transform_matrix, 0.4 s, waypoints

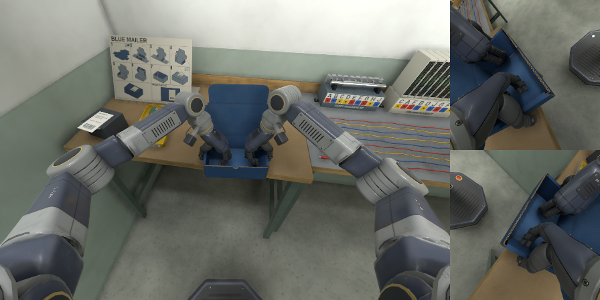R 521 -135 897, -3 -40 -92, 7 91 -40, 26, tips 15 29 124, 23 69 125, 6 71 125, -10 40 63, -21 39 58. L 537 47 876, 3 27 -96, 9 96 27, 58, tips 15 -8 124, 23 -80 125, 6 -82 125, -10 -41 65, -21 -40 59. Base. Head 0 48. Camera 112 0 1405, 67 0 -75, 0 -100 0
right matrix: -0.997 0.073 -0.033 0.521 0.080 0.913 -0.400 -0.135 0.001 -0.401 -0.916 0.897; gripper: 0.026; thumb: 0.015 0.029 0.124; index: 0.023 0.069 0.125; middle: 0.006 0.071 0.125; ring: -0.010 0.040 0.063; little: -0.021 0.039 0.058
left matrix: -0.995 0.092 0.028 0.537 0.096 0.959 0.267 0.047 -0.002 0.268 -0.963 0.876; gripper: 0.058; thumb: 0.015 -0.008 0.124; index: 0.023 -0.080 0.125; middle: 0.006 -0.082 0.125; ring: -0.010 -0.041 0.065; little: -0.021 -0.040 0.059
base: 0.000 0.000 0.000
head: -0.001 0.839

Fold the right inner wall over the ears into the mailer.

right matrix: -0.997 0.074 -0.034 0.520 0.081 0.911 -0.405 -0.138 0.001 -0.407 -0.914 0.898; gripper: 0.010; thumb: 0.016 0.039 0.121; index: 0.023 0.063 0.123; middle: 0.006 0.062 0.122; ring: -0.010 0.040 0.061; little: -0.021 0.040 0.056
left matrix: -0.995 0.092 0.027 0.537 0.096 0.956 0.276 0.048 -0.001 0.278 -0.961 0.872; gripper: 0.057; thumb: 0.015 -0.010 0.124; index: 0.024 -0.083 0.125; little: -0.021 -0.040 0.058
head: -0.001 0.836
